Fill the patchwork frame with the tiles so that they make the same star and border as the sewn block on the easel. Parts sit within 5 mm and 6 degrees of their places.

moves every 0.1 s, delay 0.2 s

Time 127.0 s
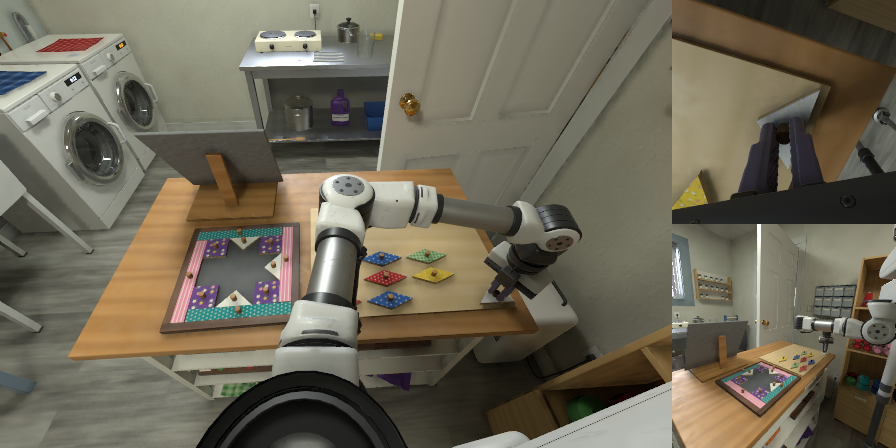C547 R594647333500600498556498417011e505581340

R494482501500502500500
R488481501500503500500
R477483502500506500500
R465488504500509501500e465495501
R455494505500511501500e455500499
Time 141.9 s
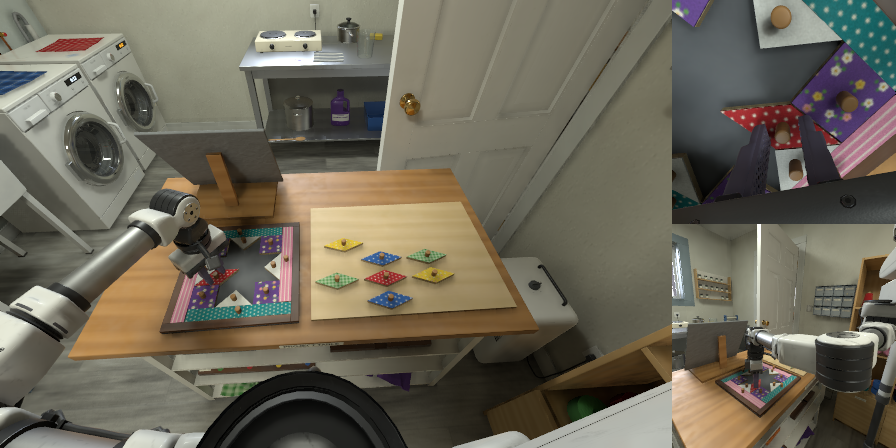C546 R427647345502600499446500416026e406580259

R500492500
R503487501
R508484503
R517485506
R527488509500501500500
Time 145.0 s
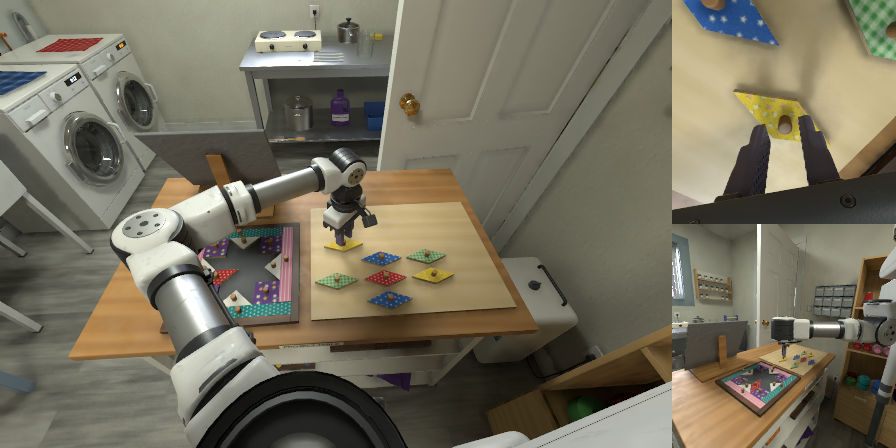C546 R506643371501600499438499422026e435579317

R500505500
hold
hold
hold
R500500500500500500474
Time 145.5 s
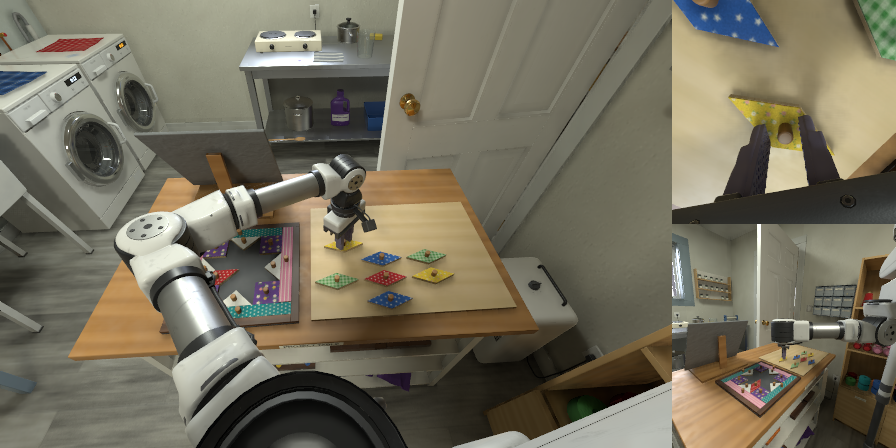C547 R506647371501600499438499422026e435581317

hold
hold
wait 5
R500496500
R500490500
R498484499500499500500
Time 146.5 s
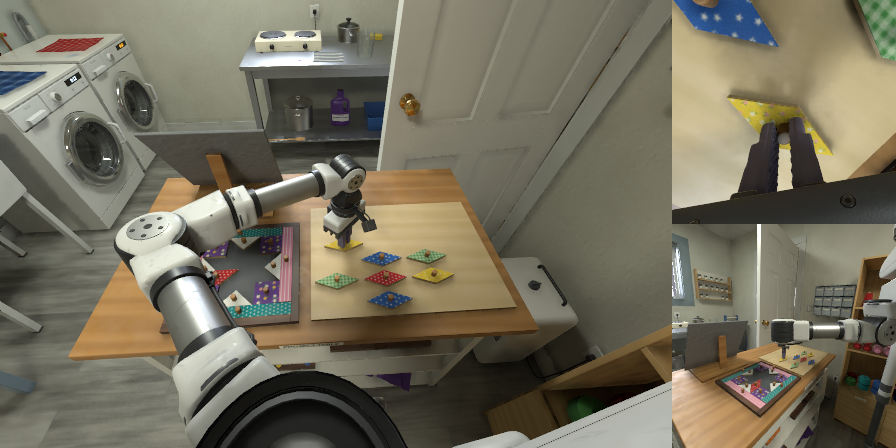C547 R506647371501600499438499422011e435581317

R494480497500497500500
R486481494500493500500e488494489
R478485490500489500500
R470491486500486500500
R464496483500483500500
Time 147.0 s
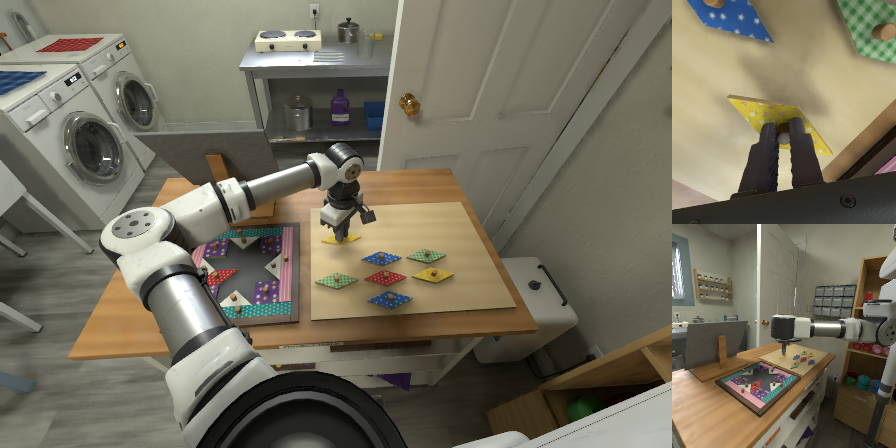C547 R504639370501600499440500420011e433577315

R460500482499481500500
R459501482499481500500
R459500482500481500500
R459500481500481500500
R459500481500481500500
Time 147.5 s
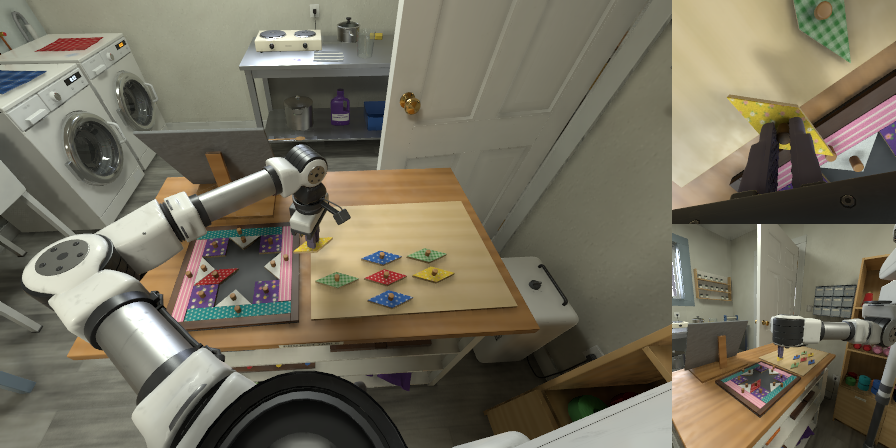C547 R484635361501600499469499405011e420575299

R459500481500481500500
R459500481499481500500
R459500481499481500500
R459500482500481501500
R459500482500481501500
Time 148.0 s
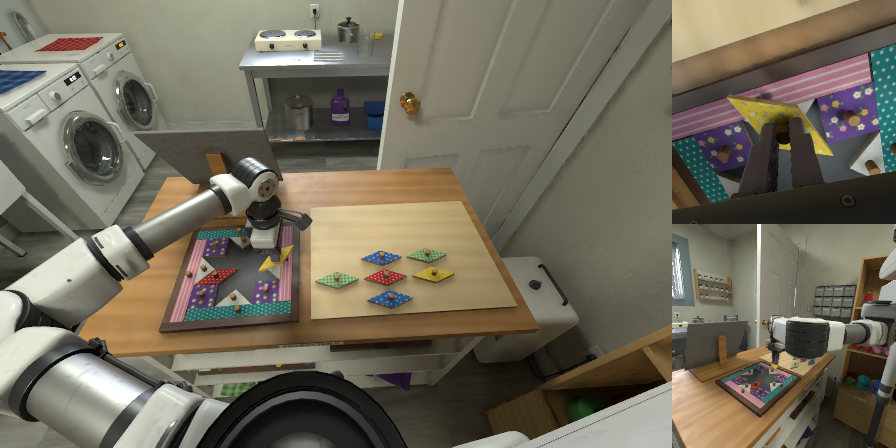C547 R465635352502600500501500400011e410574278

R461500482500482500500
R465500484500484500500
R472502487500487500500
R480506491500491500500
R488511495500495500500
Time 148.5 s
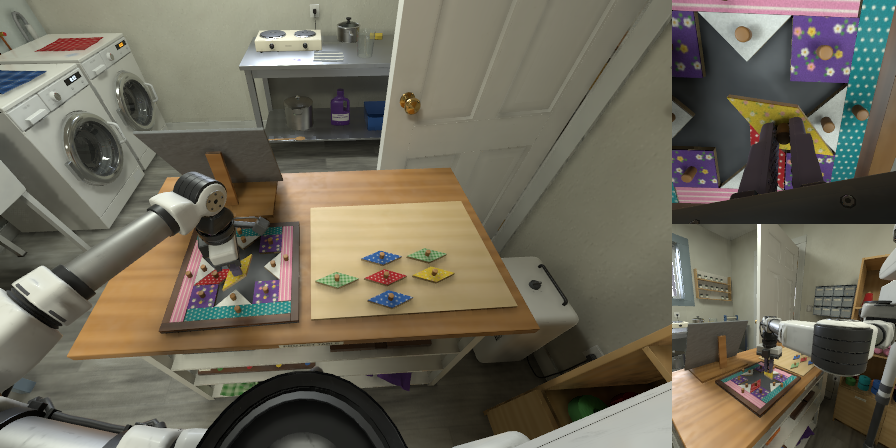C546 R442635342502600500537499407011e406573259

R494515498499497501500
R498515499e500516499
R500511499500500500500
R500506500
hold
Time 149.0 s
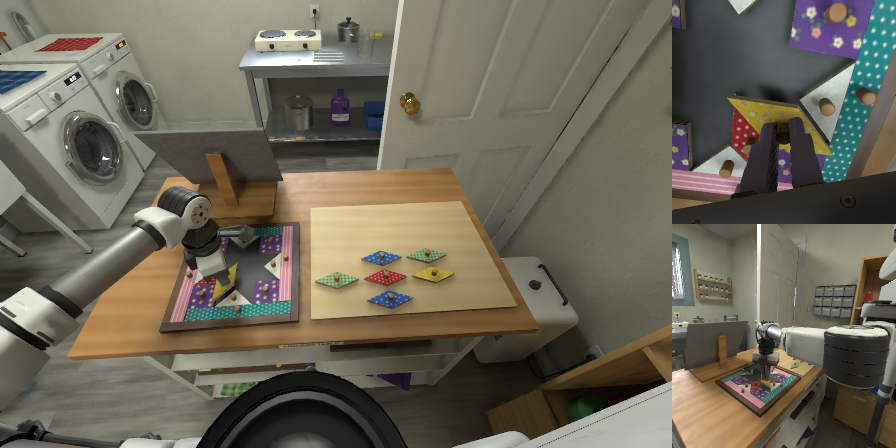C547 R436641339501600499546499411011e406577255

hold
hold
R500501500
R500503500
R500504500
R500504500
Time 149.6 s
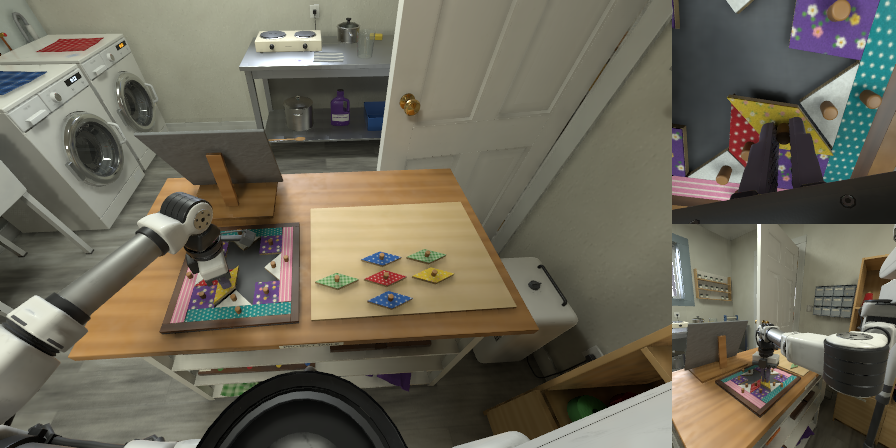C546 R436644339501600500546499411011e406580254

R500505499
R500505499
R500505499
R499504500
hold
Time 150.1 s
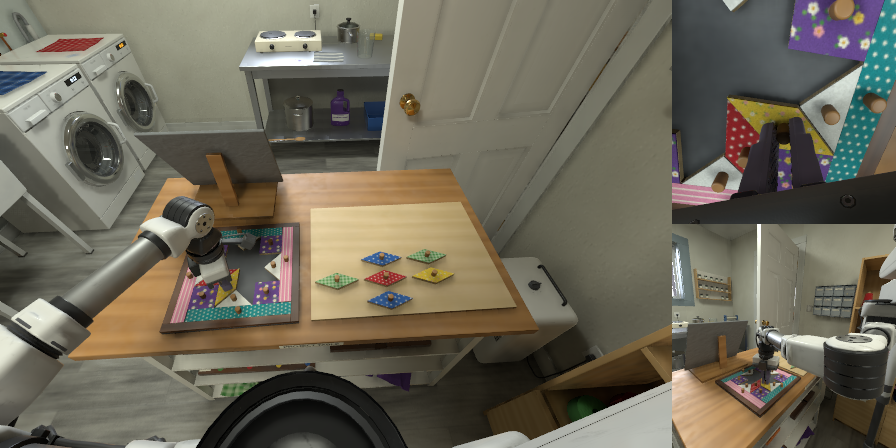C547 R436646339501600500546499411011e406581254

hold
hold
R500500500500500500515
hold
hold
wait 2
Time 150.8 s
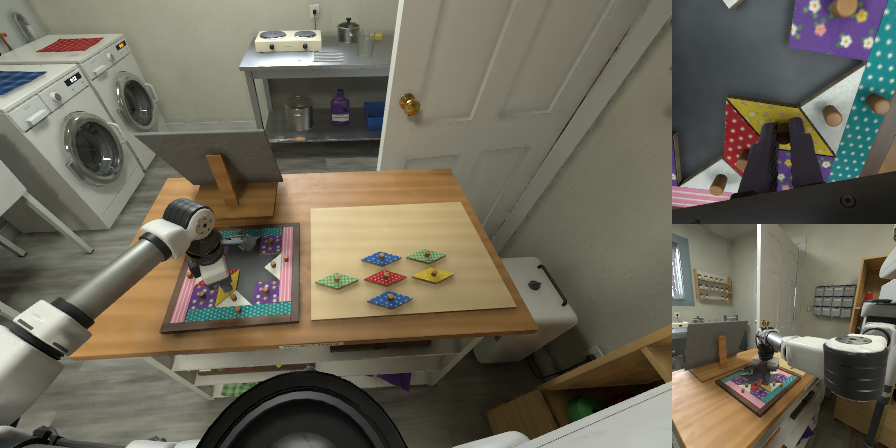C547 R436647339501600500546499411012e406581254

hold
R500497500
R501492500
R503487499
R508484499500499500500
R518484499500498500500
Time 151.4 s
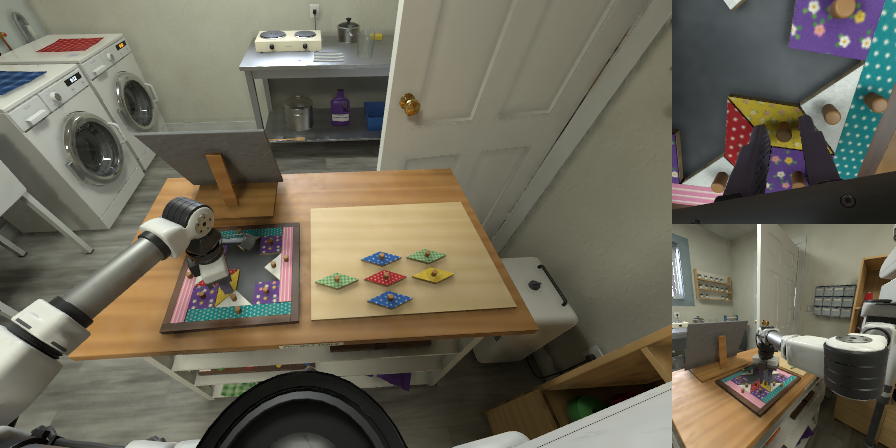C547 R436646339501600500546499411026e406581254

R530488498500497500500
R541493497500495500500
R549497496500494500500
R554499495500494500500
R555500495500494500500
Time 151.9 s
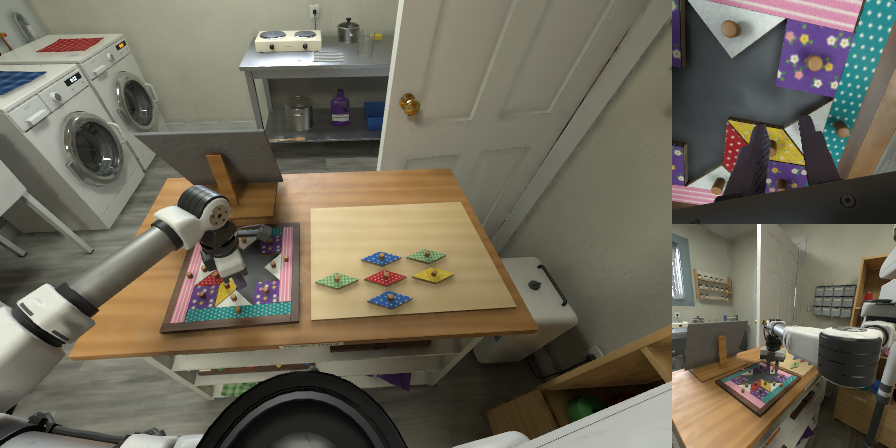C546 R448639338501600500550499414026e406577258

R555500496500494499500e507507534
R555500496500494499500
R555500496500494500500
R555501495500494500500
R555500495500493499500
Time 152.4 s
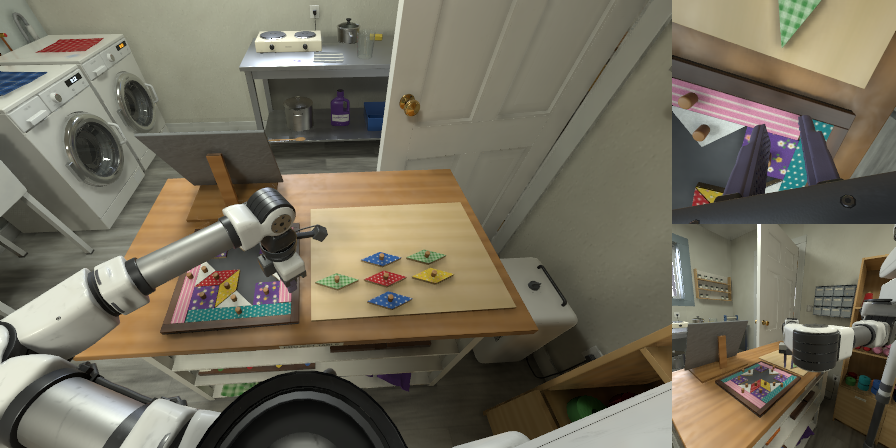C547 R474639336501600500559499419026e409579276

R555500495500493499500
R556500495500494500500
R556500495500494500500
R553500496500494499500
R548500496500494499500
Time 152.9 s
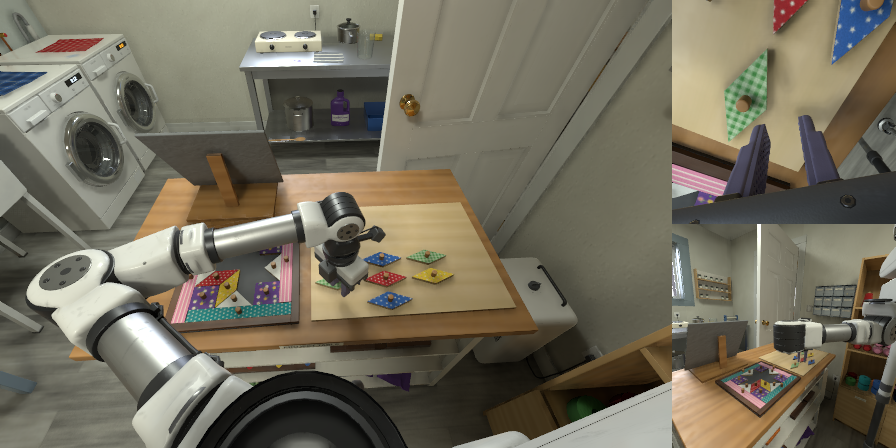C546 R506639333500600500569500427026e422580302

R540501496500495500500
R531503497500497500500
R520505498500498499500
R511506499
R505505500
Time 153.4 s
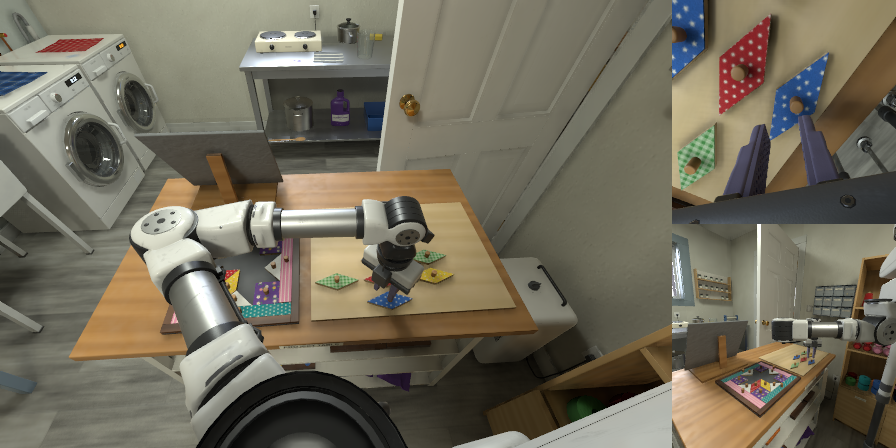C547 R528639331500600499575500434026e440581321

R502503500500500500500
hold
hold
hold
R500503500
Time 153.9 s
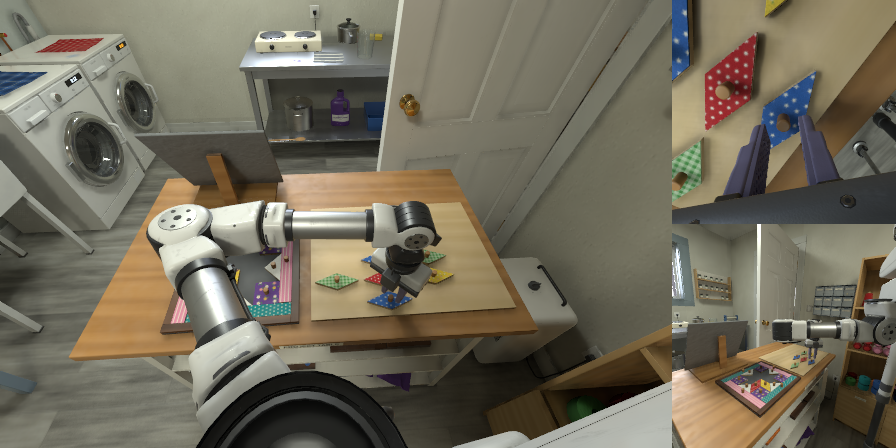C547 R532642331500600499576499435026e443582323

R500507500
R500510500
R500511500e500510499
R500509500e499508499
R500506500
hold
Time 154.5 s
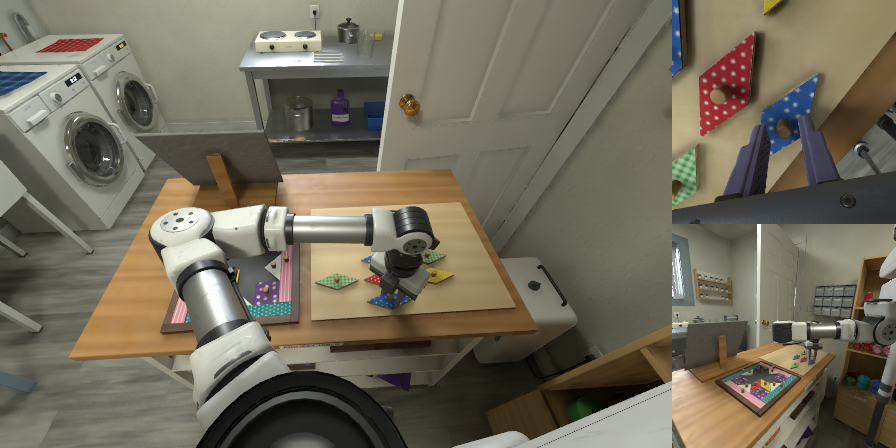C546 R532645331500600499576499435026e443585323

hold
hold
R500500500500499500474
hold
R500500500500500500500
hold
